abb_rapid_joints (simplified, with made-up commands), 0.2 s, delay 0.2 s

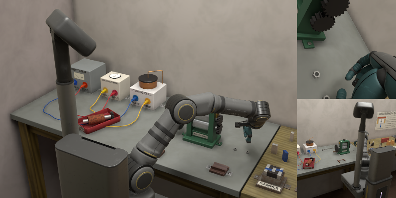R joints 25 36 -19 73 51 66 -87, 530 -230 60, 0 0 -100, 87 49 0, 10, tips 14 22 90, 15 54 91, 5 37 62. Torso joints 456. Base. Camera -874 -621 961, 76 46 -45, 51 -86 -1
MoveAbsJ [24.6,36.3,-19.3,72.8,50.6,66.5,-87.3], v10, fine, tool0;
g_MoveTo 10.5;
Set_thumb [14.3,22.3,90.0];
Set_index [14.7,54.2,90.8];
Set_middle [5.0,36.5,61.9];
Set_torso [456.2];
Set_base [0.0,0.0,0.0];

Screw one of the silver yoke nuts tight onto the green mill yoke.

MoveAbsJ [28.2,42.9,-16.8,70.2,52.1,67.1,-95.2], v150, fine, tool0;
g_MoveTo 11.2;
Set_thumb [14.2,22.7,90.7];
Set_index [14.2,56.5,91.7];
Set_middle [4.9,36.7,62.2];
Set_base [0.1,0.0,0.0];
